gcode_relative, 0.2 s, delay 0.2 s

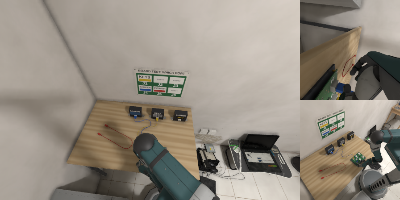R 155 385 57, 65 51 -57, -60 80 3, 15, tips 17 26 107, 17 68 108, 6 43 74. Base. Head 38 51. Camera 1 220 993, 50 39 -77, 61 -79 0

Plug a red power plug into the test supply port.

G91 G1 X-24.2 Y40.4 Z18.0 A-0.4 B7.3 C-0.5 S18.3
